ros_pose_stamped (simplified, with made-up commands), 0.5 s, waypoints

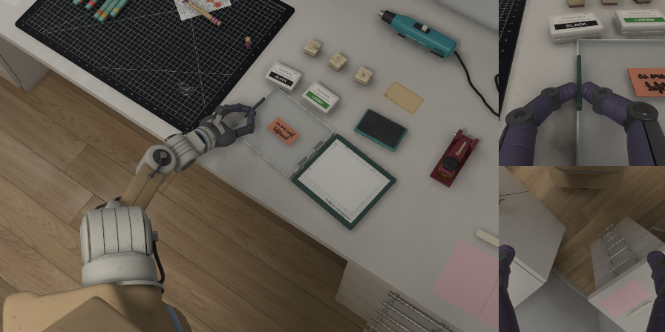R 282 -24 365, 0 0 -100, 0 100 0, 126, tips 0 -74 146, 0 74 147. L 270 716 17, 74 53 -42, 60 -80 5, 0, tips 0 6 145, 0 -10 146. Camera 217 -27 1402, 2 40 -92, 98 -17 -5
right_pose: {position: {x: 0.2823, y: -0.0243, z: 0.3646}, orientation: {x: 0.000, y: -1.000, z: 0.001, w: 0.001}}
right_gripper: {position: 0.1261}
right_thumb: {thumb_x: 0.0000, thumb_y: -0.0744, thumb_z: 0.1461}
right_index: {index_x: 0.0000, index_y: 0.0736, index_z: 0.1467}
left_pose: {position: {x: 0.2696, y: 0.7163, z: 0.0171}, orientation: {x: -0.797, y: -0.278, z: -0.515, w: 0.150}}
left_gripper: {position: 0.0000}
left_thumb: {thumb_x: 0.0000, thumb_y: 0.0060, thumb_z: 0.1450}
left_index: {index_x: 0.0000, index_y: -0.0105, index_z: 0.1461}

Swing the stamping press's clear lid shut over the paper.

right_pose: {position: {x: 0.2825, y: -0.0245, z: 0.3645}, orientation: {x: 0.000, y: -1.000, z: 0.002, w: 0.001}}
left_pose: {position: {x: 0.2725, y: 0.7117, z: 0.0536}, orientation: {x: -0.805, y: -0.231, z: -0.501, w: 0.219}}
left_thumb: {thumb_x: 0.0000, thumb_y: -0.0029, thumb_z: 0.1410}
left_index: {index_x: 0.0000, index_y: 0.0065, index_z: 0.1381}
